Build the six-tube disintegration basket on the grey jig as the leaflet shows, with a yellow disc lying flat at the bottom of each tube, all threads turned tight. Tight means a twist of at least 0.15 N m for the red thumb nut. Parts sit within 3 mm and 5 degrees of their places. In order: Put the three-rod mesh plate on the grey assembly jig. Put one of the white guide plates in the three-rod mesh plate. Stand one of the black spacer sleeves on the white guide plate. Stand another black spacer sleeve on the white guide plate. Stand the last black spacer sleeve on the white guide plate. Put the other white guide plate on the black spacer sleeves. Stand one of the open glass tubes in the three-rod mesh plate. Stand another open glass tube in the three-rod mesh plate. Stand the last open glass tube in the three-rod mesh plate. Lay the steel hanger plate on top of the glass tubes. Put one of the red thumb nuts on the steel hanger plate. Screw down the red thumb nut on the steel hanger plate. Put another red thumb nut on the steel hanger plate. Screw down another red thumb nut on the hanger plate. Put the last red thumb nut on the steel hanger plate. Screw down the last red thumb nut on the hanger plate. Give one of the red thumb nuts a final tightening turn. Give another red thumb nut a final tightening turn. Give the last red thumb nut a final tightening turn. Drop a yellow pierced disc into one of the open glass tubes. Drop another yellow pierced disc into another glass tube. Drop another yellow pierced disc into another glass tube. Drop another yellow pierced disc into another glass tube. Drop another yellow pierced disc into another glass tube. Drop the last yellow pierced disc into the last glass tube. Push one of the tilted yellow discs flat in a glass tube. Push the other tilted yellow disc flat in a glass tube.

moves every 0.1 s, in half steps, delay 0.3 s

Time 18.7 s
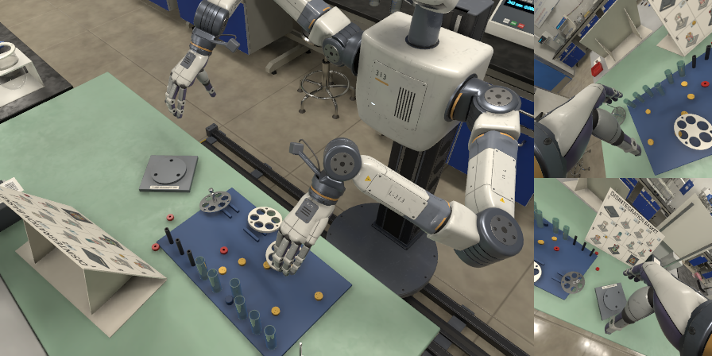C548 R440682484500600500427500432096t515488623i521606624m504606625r487607622l472604602e487633579 L503697377500600500573500568096t515512623i521394624m504394625r487393622l472396602e593682368

hold
B500498500
B500496500
B500495500
B500497502
B500499512
B500500527
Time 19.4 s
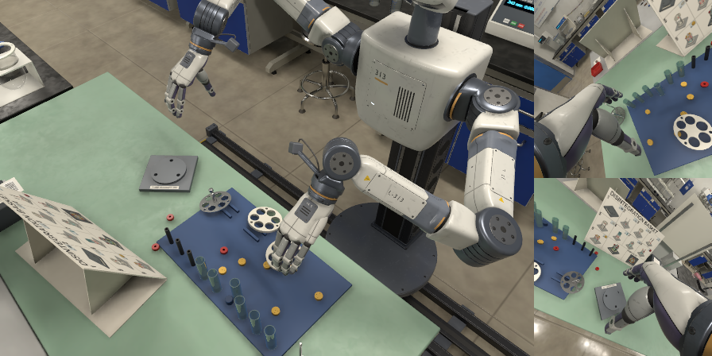C548 R439682485500600500427500432096t515488623i521606624m504606625r487607622l472604602e486633580 L502697378500600500573500568096t515512623i521394624m504394625r487393622l472396602e592682368

B500500544
B500500557
B500500566
B500500571
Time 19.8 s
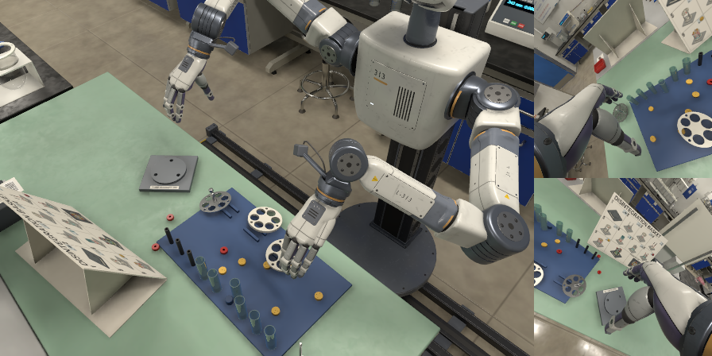C548 R440682477500600500430500428096t515488623i521606624m504606625r487607622l472604602e483633576 L508697373500600500570500572096t515512623i521394624m504394625r487393622l472396602e597682369

B500500572
B500500569
B500500562
B500500550
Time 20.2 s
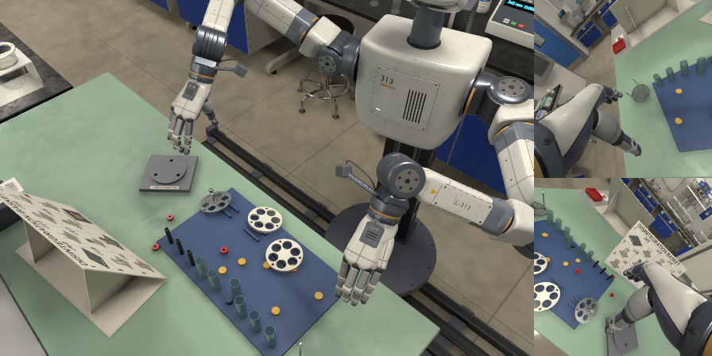C548 R448682448500600500445500416096t515488623i521606624m504606625r487607622l472604602e471633554 L535697359500600500554500584096t515512623i521394624m504394625r487393622l472396602e621682371

B500500538
B500500522
hold
hold
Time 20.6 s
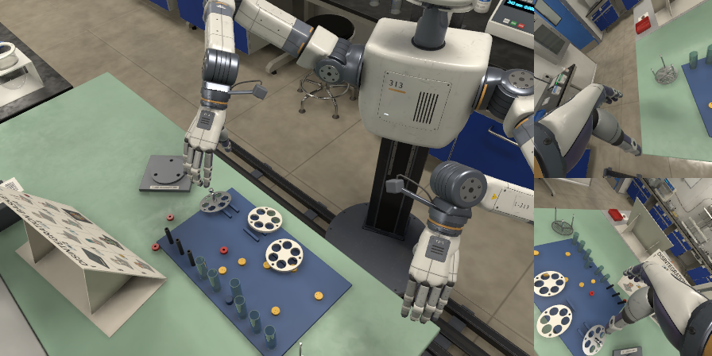C548 R460682423500600500461500408096t515488623i521606624m504606625r487607622l472604602e464633531 L560697351500600500539500592096t515512623i521394624m504394625r487393622l472396602e644682378

hold
hold
hold
hold
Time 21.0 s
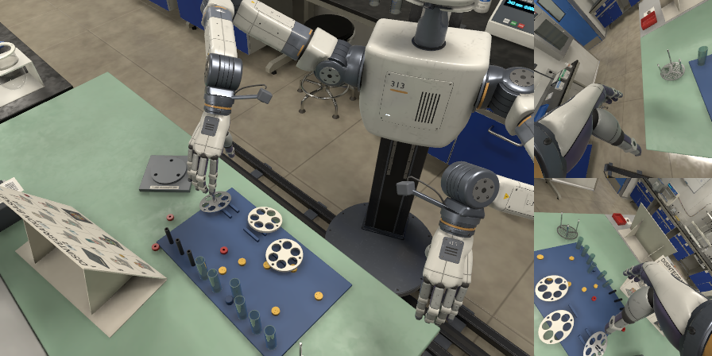C548 R461682420500600500463500407096t515488623i521606624m504606625r487607622l472604602e462633526 L563697350500600500537500593096t515512623i521394624m504394625r487393622l472396602e649682380

R498500500
R490498502498502498500
R478496505494506496500
R466494507490510492500
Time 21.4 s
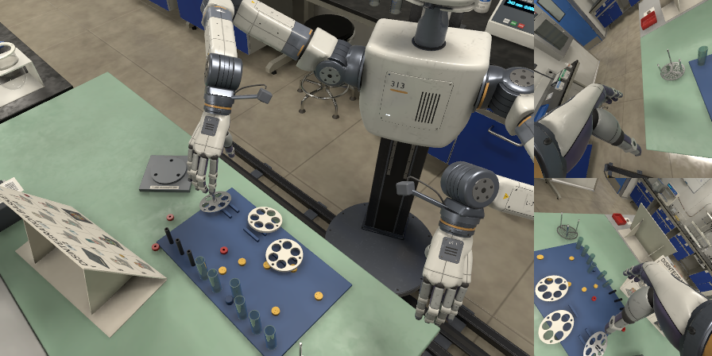C548 R461682420500600500463500407096t515488623i521606624m504606625r487607622l472604602e462633526 L564697350500600500537500593096t515512623i521394624m504394625r487393622l472396602e649682380

R454492510488514490500e493530524
R444494512485516487500e493536528
R434496514483518485500e491546530
R430502515481518481500e487562530
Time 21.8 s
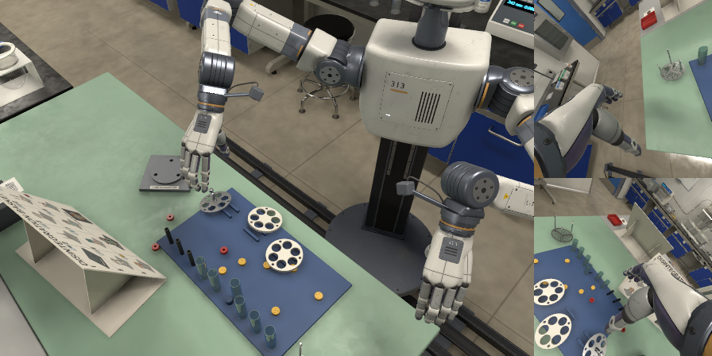C548 R457681421503600495458497409096t515488623i521606624m504606625r487607622l472604602e461636528 L564697350500600500537500593096t515512623i521394624m504394625r487393622l472396602e649682380

R426508513479518479500e485574527
R426518509477518477500e485584523
R428528503477518475500
R436538490477516473500e484598499
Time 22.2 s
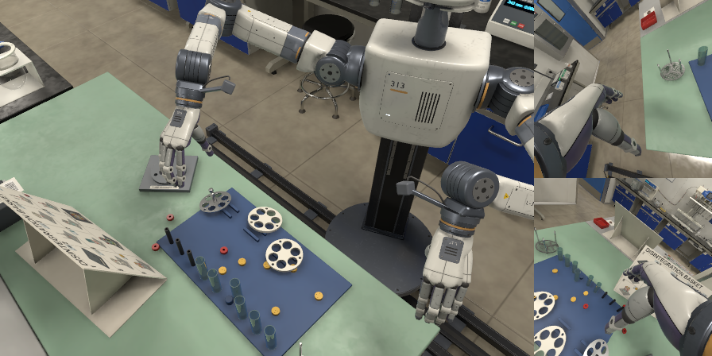C548 R445681423514598483447492415096t515488623i521606624m504606625r487607622l472604602e460645533 L564697350500600500537500593096t515512623i521394624m504394625r487393622l472396602e649682380

R447548476477514471500e483602483
R458556459477510469500e485602465 Le500502500
R474558439479506469500e486598446
R493554418481500473500e487588426
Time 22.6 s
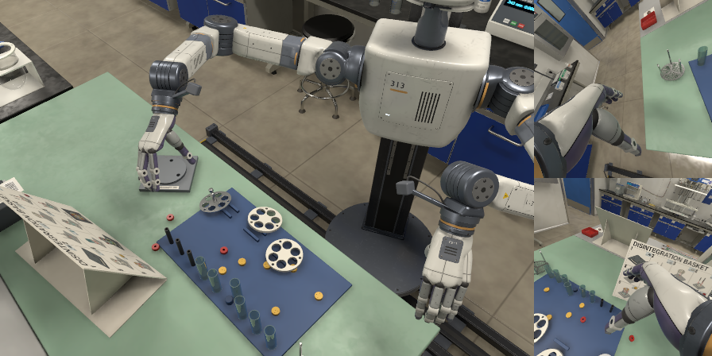C548 R432686422528590466437490423096t515488623i521606624m504606625r487607622l472604602e456663536 L564697350500600500537500593096t515512623i521394624m504394625r487393622l472396602e649682380

R512550399483496475500e491578412
R530542383485492477500e494564398
R549530368487490480500e500552386
R567516357489486486500e506534378
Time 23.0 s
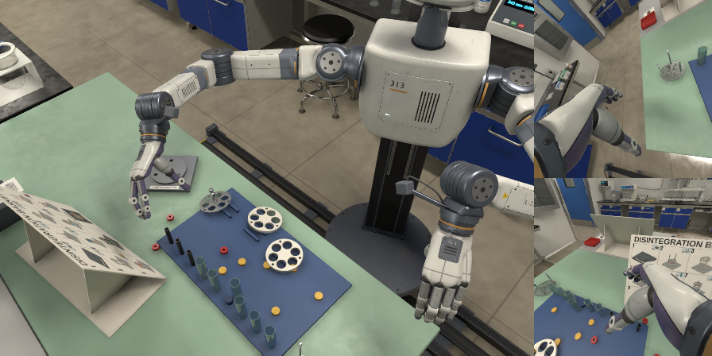C548 R428697409544577453433493426096t515488623i521606624m504606625r487607622l472604602e454682526 L564697350500600500537500593096t515512623i521394624m504394625r487393622l472396602e649682380

R585504353492484488500e511518371
R605498350496484490500e517502367
R621498353502484490500e525490367
R631494361506484492500e533478371
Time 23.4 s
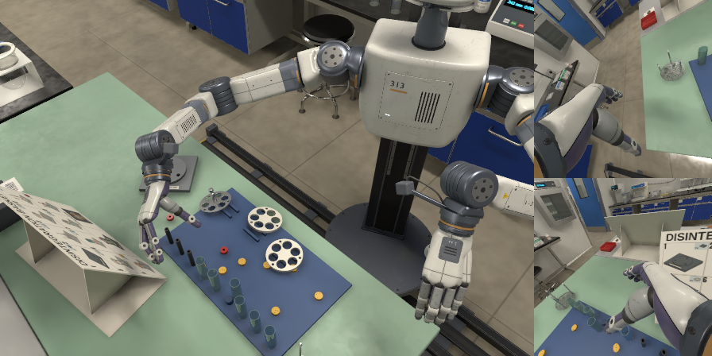C548 R439701383557566452439495421096t515488623i521606624m504606625r487607622l472604602e453693504 L564697350500600500537500593096t515512623i521394624m504394625r487393622l472396602e649682380

R633486373506486496500e538466381
R628478389506488502500e540454392
R619472408506490506500e543452404
R607468420506492510500e545450416
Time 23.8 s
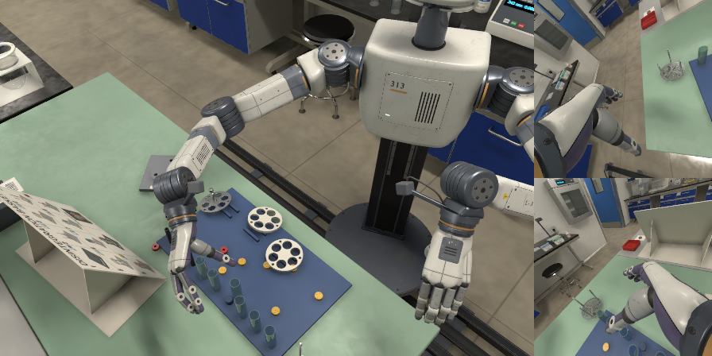C548 R463700355567563460448500414096t515488623i521606624m504606625r487607622l472604602e458692478 L564697350500600500537500593096t515512623i521394624m504394625r487393622l472396602e649682380

R594468435504494512500e541450430
R580468447502494512500e538450443
R566470458500496510500e534458453
R553474468500496508500e529464465
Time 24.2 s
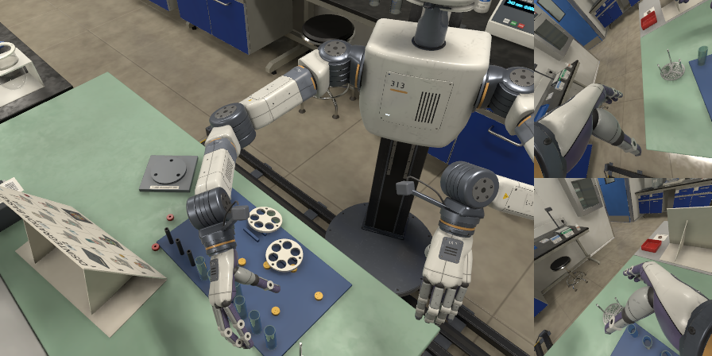C548 R486695338566567468454502411096t515488623i521606624m504606625r487607622l472604602e467683458 L564697350500600500537500593096t515512623i521394624m504394625r487393622l472396602e649682380

R539482477500498508500
R524490487
R512494494
hold
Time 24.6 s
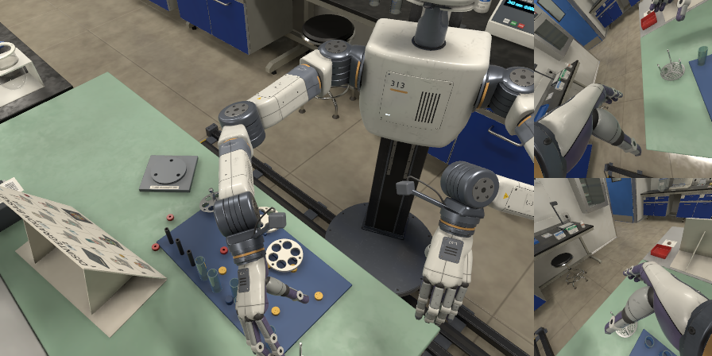C548 R498690330563572470457500410096t515488623i521606624m504606625r487607622l472604602e474674448 L564697350500600500537500593096t515512623i521394624m504394625r487393622l472396602e649682380

hold
hold
R498504500t500501500i500499500m500499500r500499500l500499500
R500524500t500504501i500498501r500498500l500499501
R498552500t500512503i500494502m500495500
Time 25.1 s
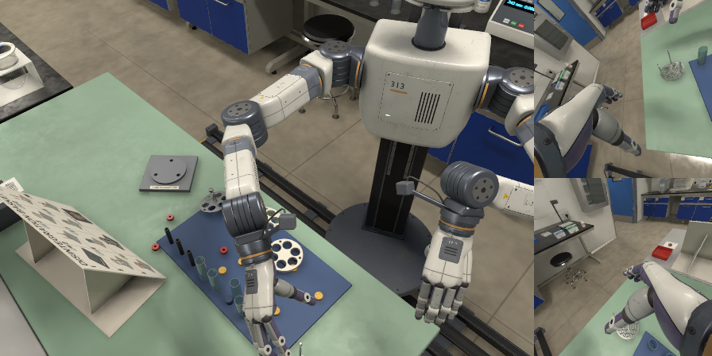C548 R501689329562573470457499410096t515488623i521606624m504606625r487607622l472604602e476672446 L564697350500600500537500593096t515512623i521394624m504394625r487393622l472396602e649682380

R500590500t500499500i500499500m500499500l500499501
R498616500500500502500t500497499i500501500l500499500e498552504
R500628500e502558506
R498620500l500501500e506554504
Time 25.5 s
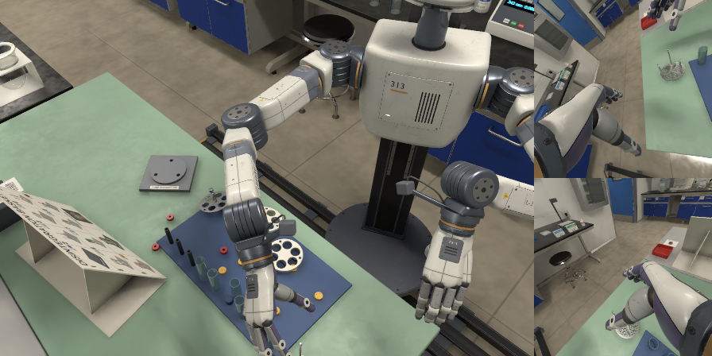C548 R500695329562573470457499410092t515495625i521602626m504603625r488605622l472603603e475674447 L564697350500600500537500593096t515512623i521394624m504394625r487393622l472396602e649682380

R500596500
R500568500
R500534500500500500500
hold
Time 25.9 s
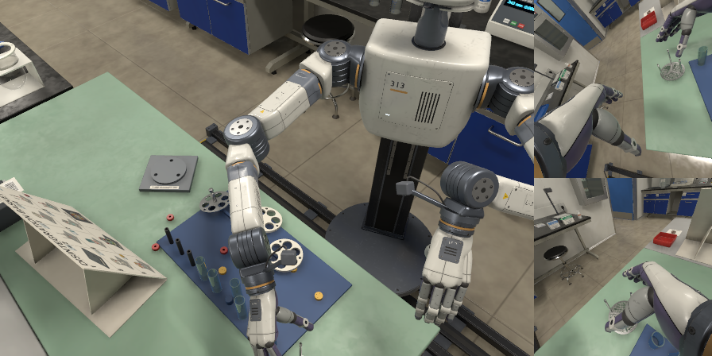C548 R500721329561573471457499410096t515490623i521603625m504605625r488605622l472602603e476687448 L564697350500600500537500593096t515512623i521394624m504394625r487393622l472396602e649682380

hold
hold
R502514500
R502530500500502500500
R502544500
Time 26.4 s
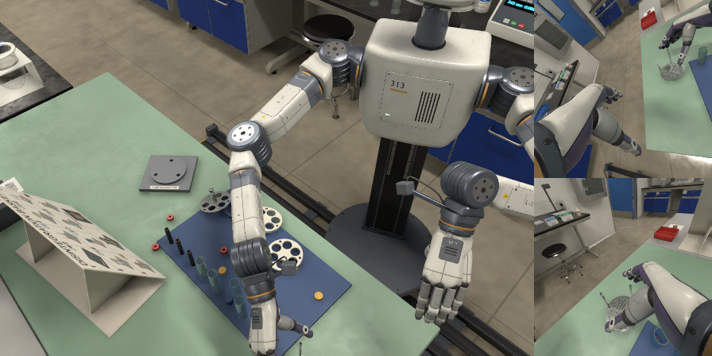C548 R500725329561573471457499410096t515490623i521603625m504605625r488605622l472603603e477690448 L564697350500600500537500593096t515512623i521394624m504394625r487393622l472396602e649682380

R500544500
R500540500
R500532500
hold
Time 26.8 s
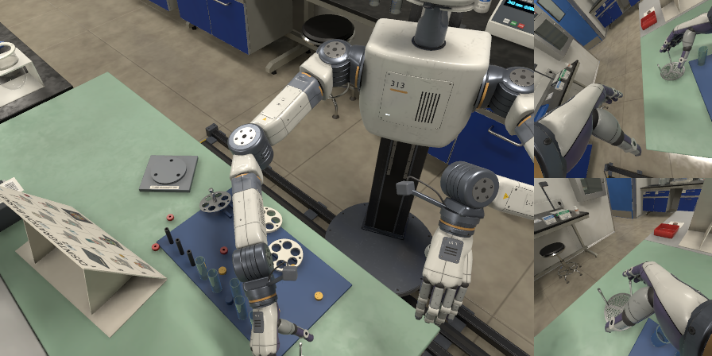C548 R500731329561573470457499410096t515490623i521603625m504605625r488605622l472603603e477692448 L564697350500600500537500593096t515512623i521394624m504394625r487393622l472396602e649682380

R500508502
Ri500502499
hold
Ri500501499
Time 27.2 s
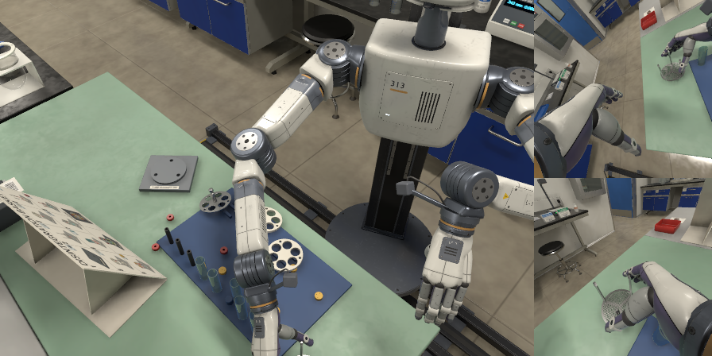C548 R501736329561573470457499410096t515490623i521603625m504605625r488605622l472603603e479696448 L564697350500600500537500593096t515512623i521394624m504394625r487393622l472396602e649682380

Ri500503499
hold
Rt500509501i500499499m500494500r500494500l500497502
Rt500516501i500491500m500488500r500488500l500493504
Rt500514501m500488500r500488500
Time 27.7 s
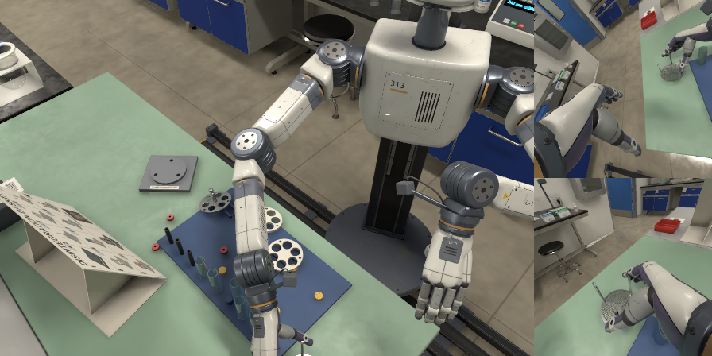C548 R500736329561573470457499410096t515490623i521602626m504605625r488605622l472603603e479696448 L564697350500600500537500593096t515512623i521394624m504394625r487393622l472396602e649682380

Rt500498500i500506498m500488500r500488500l501491504
Rt500503500i500504500m500501500r500498500l501496502
Rt500513500i500497501m500501500
Rt501523500i500488502m500499500
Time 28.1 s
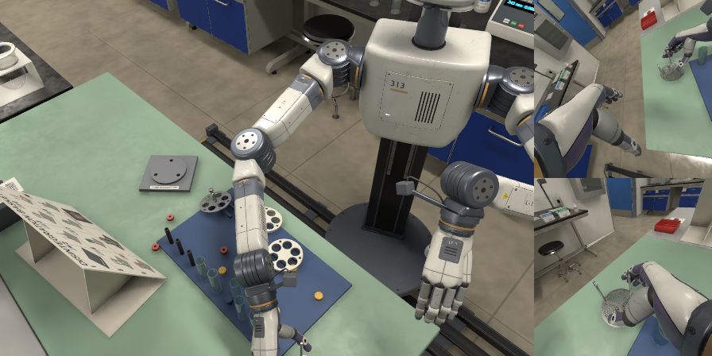C548 R500736329561573470457499410075t515503625i521594626m504593625r488592622l472596606e479696448 L564697350500600500537500593096t515512623i521394624m504394625r487393622l472396602e649682380

Rt501521499i500489501m500496500
Rt501519498i500488500m500491499r500498500l500499500
hold
Ri500490501m500490500
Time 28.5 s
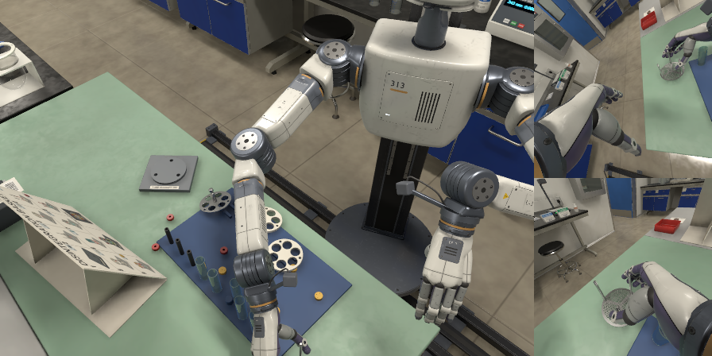C548 R500736329561573470457499410069t515509625i521595626m504593625r488591622l473592608e479696448 L564697350500600500537500593096t515512623i521394624m504394625r487393622l472396602e649682380

Ri500492501
hold
hold
R500474500
R500446500e486468501
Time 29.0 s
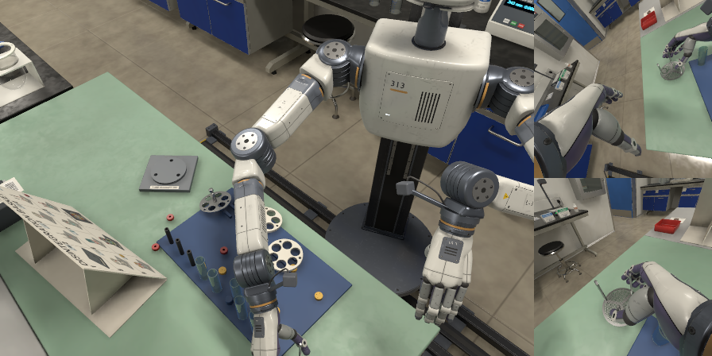C548 R500736329561573470457499410065t516511624i521592626m505590626r488590622l474588610e479696448 L564697350500600500537500593096t515512623i521394624m504394625r487393622l472396602e649682380

R500410498t500516499m499494499r500499500l499503499e482450501
R500396504e480446503
R491402518e473456517
R477424539e459464538
R455448570500502498500e440476568
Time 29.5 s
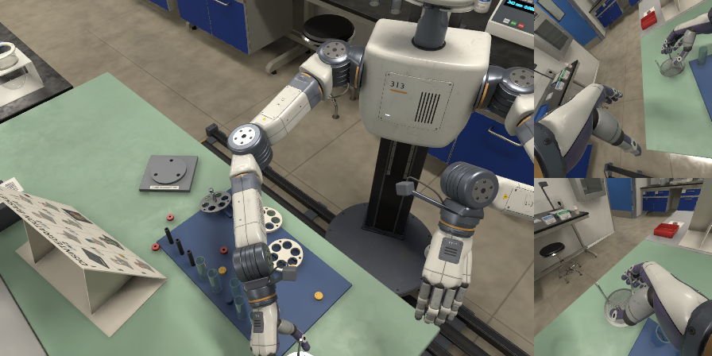C548 R501725329561573470457499410065t515511624i521592626m504590626r487590622l473588610e476688448 L564697350500600500537500593096t515512623i521394624m504394625r487393622l472396602e649682380

R438464598e427482597
R426474619500504498500
R427482625
R427488625500502500500
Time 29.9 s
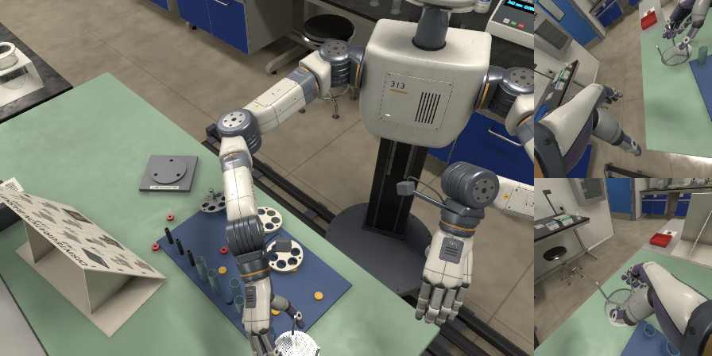C548 R495711338561573469456499410065t515511624i521592626m504590625r487590622l473588609e465682460 L564697350500600500537500593096t515512623i521394624m504394625r487393622l472396602e649682380

R427492625500502500500
R427496625
R425498627502502500500
R425500627502502500500e487480627
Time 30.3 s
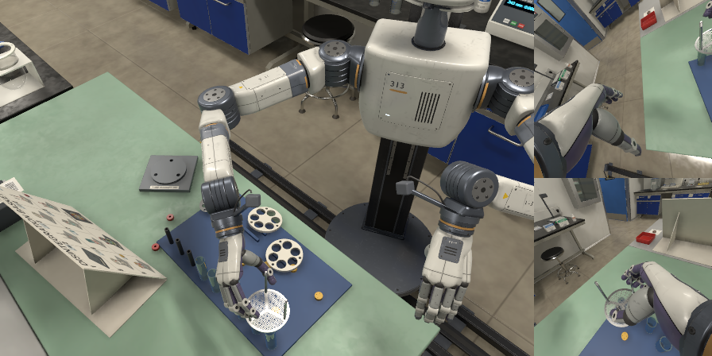C548 R480708362560573468453499412065t515511624i521592626m504590625r487590622l473588609e454681484 L564697350500600500537500593096t515512623i521394624m504394625r487393622l472396602e649682380

R423502627
R423502625500502498500
R423504627500504498500
R425506625
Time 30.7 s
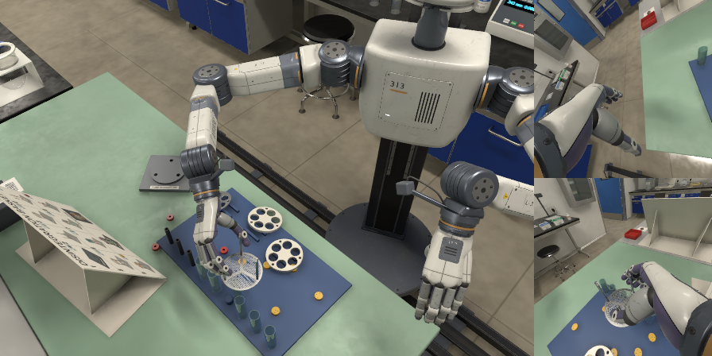C548 R468707383559574467452500412065t515511624i521592626m504590625r487590622l473588609e451680503 L564697350500600500537500593096t515512623i521394624m504394625r487393622l472396602e649683380

R425506625500502500500
R426508623500502500500
R425510625502504500500
R425512625
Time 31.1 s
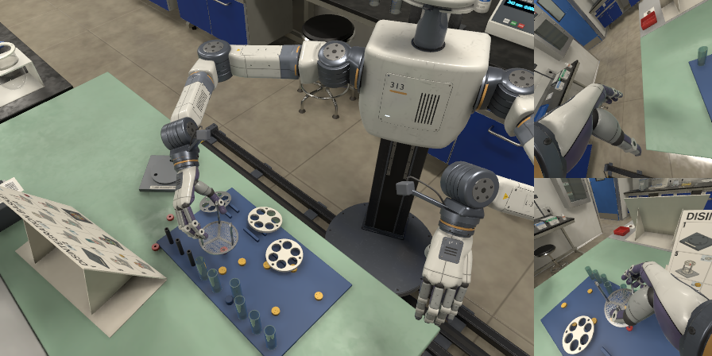C548 R452708407559573465450500414065t515511624i521592626m504590625r487590622l473589609e453675526 L564697350500600500537500593096t515512623i521394624m504394625r487393622l472396602e649683380

R425512625500502500500
R425514625500502500500
R425516625500504500500
R426520623
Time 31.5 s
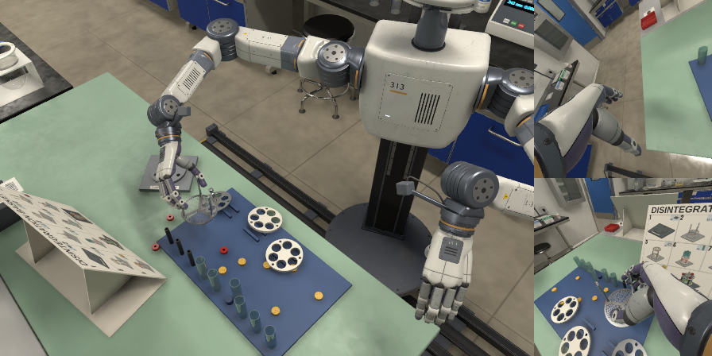C548 R438710431558573464448500415065t515511624i521592626m504590625r487590622l473589609e459669543 L564697350500600500537500593096t515512623i521394624m504394625r487393622l472396602e649683380

R426524623502504500500
R426526623e509510516
R428530621500504500500e502524510
R432538613e496536500
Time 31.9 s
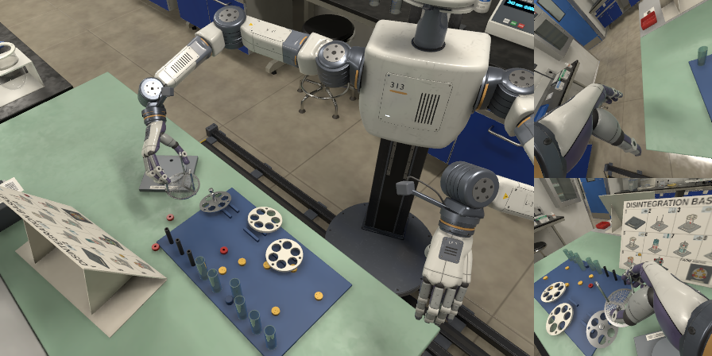C548 R423713456557573463446500416065t515511624i521592626m504590625r487590622l473589609e464665552 L564697350500600500537500593096t515512623i521394624m504394625r487393622l472396602e649683380

R442548598500502500500e492540488 Le498500500
R460550563r502499500e489534482 Le500502500
R479546533e489524482
R494528508502500500500e494512490
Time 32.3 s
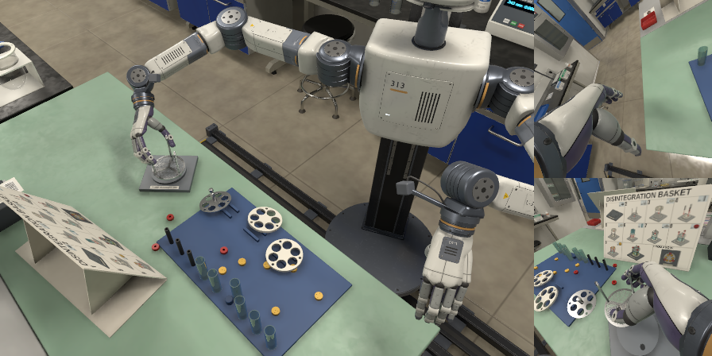C548 R409719479556573461444499417065t515511624i521592626m504590625r487590622l473589609e465669554 L564697350500600500537500593096t515512623i521394624m504394625r487393622l472396602e649682380

R500512502
R500502500
hold
hold
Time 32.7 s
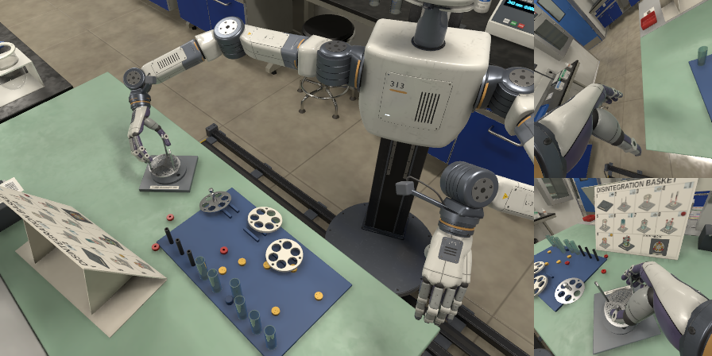C548 R404727488557573461444500417065t515511624i521592626m504590625r488590621l473589609e463674551 L564697350500600500537500593096t515512623i521394624m504394625r487393622l472396602e649682380

R502500498502500498500
R504502498502500494500
R506504498502500494500
R502506500e500512498
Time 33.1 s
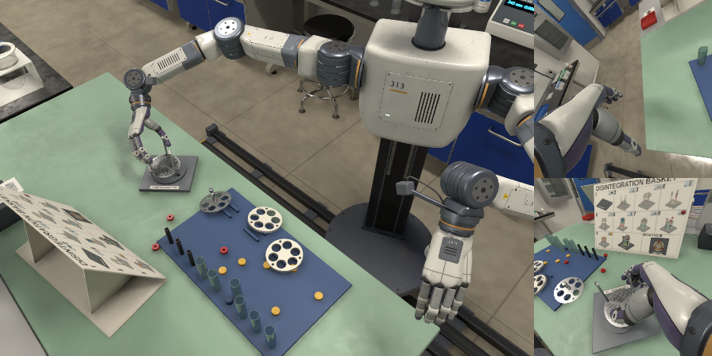C548 R404728488556573461443500418065t515511624i521592626m504590625r488590621l473589609e463674551 L564697350500600500537500593096t515512623i521394624m504394625r487393622l472396602e649682380

R500508500500500498500
R500508500
R502510500
R502510500
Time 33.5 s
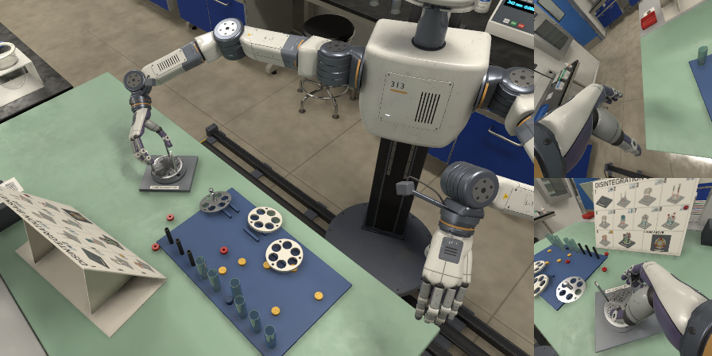C548 R404729488559572462443503418065t515511624i521592626m504590625r488590621l473589609e463676550 L564697350500600500537500593096t515512623i521394624m504394625r487393622l472396602e649682380

R500508500
R498508500
R498506500
hold
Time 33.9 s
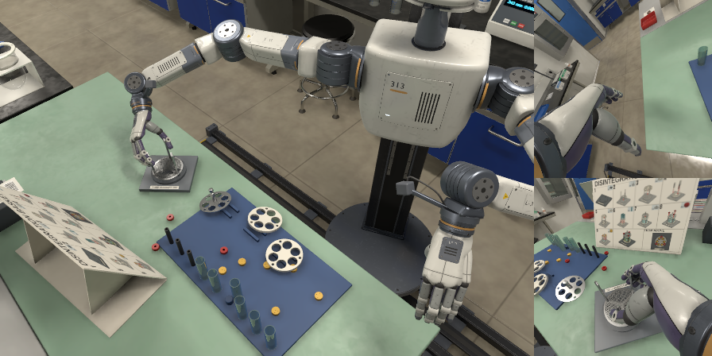C548 R405731488559571462444503417065t515511624i521592626m504590625r488590621l473589609e463676550 L564697350500600500537500593096t515512623i521394624m504394625r487393622l472396602e649682380

R500502500
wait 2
Rt501512499i500493501m499496499r500499500
Rt500504500i500498500m500498500l500501500
Rt500499500i500501500m500501500r500501500
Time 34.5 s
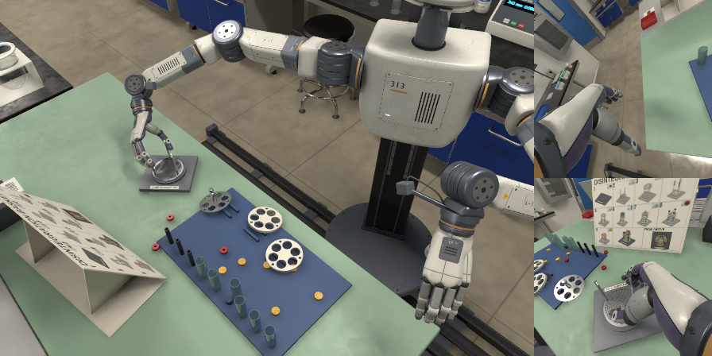C548 R404732488559571462443503418065t515511624i521592626m504590625r488590621l473589609e462676549 L564697350500600500537500593096t515512623i521394624m504394625r487393622l472396602e649682380

Rt500497500i500503500m500503500r500504500l500503499
Rt500496500i500505500m500505500r500506500l500505498
Rt500482500i500509500m500517500r500516500l500510496
Rt501480499i500508499m500513500r500512500
Rt501482497i500506499m500507500l499507497
Rt500495499i500501500m500499500l499505497
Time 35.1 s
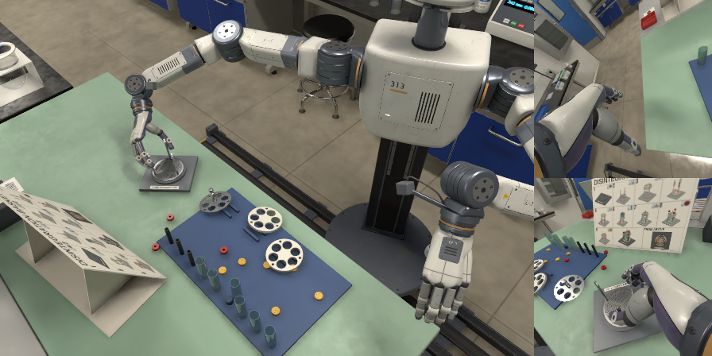C548 R404732488559571462443503418073t515507624i521596625m505593625r488594621l473592608e462676549 L564697350500600500537500593096t515512623i521394624m504394625r487393622l472396602e649682380

Rt499502500l499504498
hold
Rt500503501
hold
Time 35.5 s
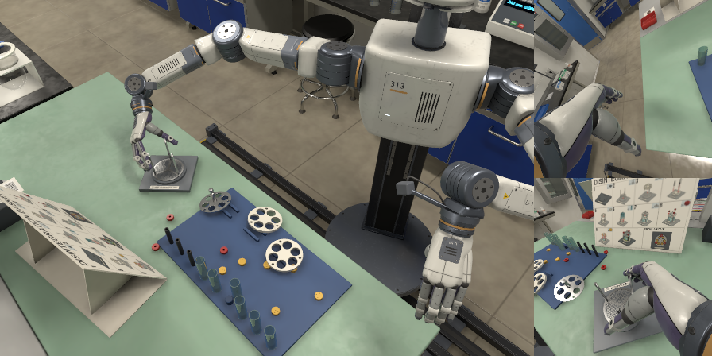C548 R404732488559571462443503418096t516486622i521605624m504605626r488605622l473600604e462676549 L564697350500600500537500593096t515512623i521394624m504394625r487393622l472396602e649682380

hold
R500474500t500499500i500501500m500502500r500501500l500502499
R500448500i500502499
R506432498502498502500t500498499r500501500
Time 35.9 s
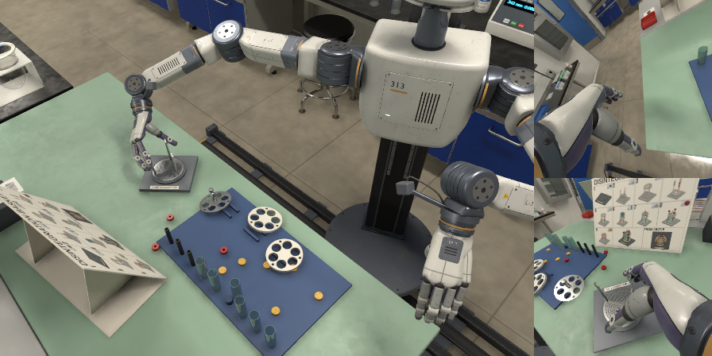C548 R404732488559571462444503418096t515490623i521604625m505604626r488605622l472603603e462676549 L564697350500600500537500593096t515512623i521394624m504394625r487393622l472396602e649682380

R516436489502494506500i500502499
R543456470507484514500t500499500
R572476449511474524500
R600494430513464532500
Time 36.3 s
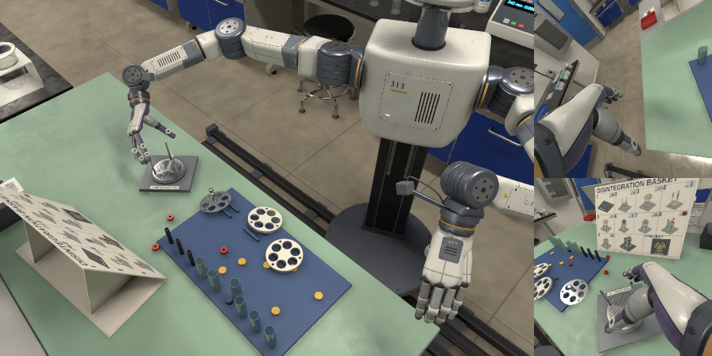C548 R405722487559572463444503417096t515488623i521603625m504606626r488607622l472605602e464675552 L564697350500600500537500593096t515512623i521394624m504394625r487393622l472396602e649682380

R617504422511460536500
R623512417509458538500
R623516419505458540500e512498512
R625520419504458542500e502500502
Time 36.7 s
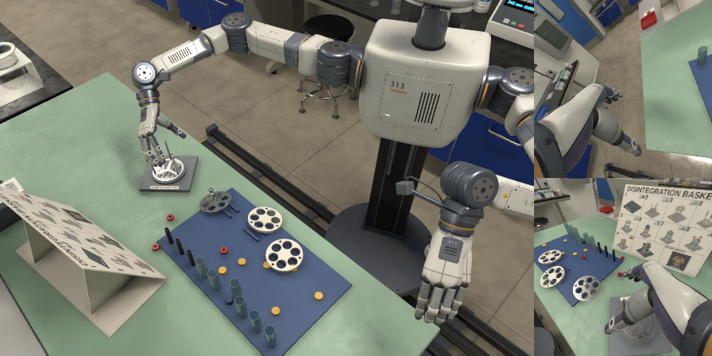C548 R420719478551584479460501408096t515488623i521602625m504606626r488607621l472605602e468674558 L564697350500600500537500593096t515512623i521394624m504394625r487393622l472396602e649682380

R625522421499458540500
R625526421497458540500
R623530423495458540500
R623534423491458538500
